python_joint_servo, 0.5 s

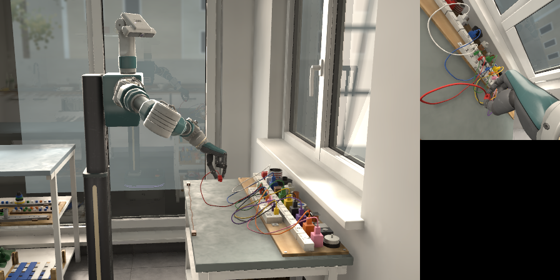R joints 69 69 -101 138 17 -79 72, 418 -221 945, 9 -29 -95, 99 10 7, 4, tips 14 33 124, 15 61 125, 7 45 63, -10 43 56, -22 42 51. Torso joints 767. Base. Camera 183 -1891 1434, 11 97 -20, 99 -12 1
arm.servo_j([1.209, 1.206, -1.760, 2.412, 0.291, -1.374, 1.264])
arm.gripper.move(0.004)
arm.move_thumb(0.014, 0.033, 0.124)
arm.move_index(0.015, 0.061, 0.125)
arm.move_middle(0.007, 0.045, 0.063)
arm.move_ring(-0.010, 0.043, 0.056)
arm.move_little(-0.022, 0.042, 0.051)
torso.move(0.767)
base.move(0.000, 0.000, 0.000)

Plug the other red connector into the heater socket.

arm.servo_j([1.190, 0.939, -1.671, 2.351, 0.398, -1.403, 1.500])
arm.gripper.move(0.000)
arm.move_thumb(0.015, 0.041, 0.122)
arm.move_index(0.017, 0.053, 0.123)
arm.move_middle(0.007, 0.044, 0.063)
arm.move_little(-0.021, 0.041, 0.052)
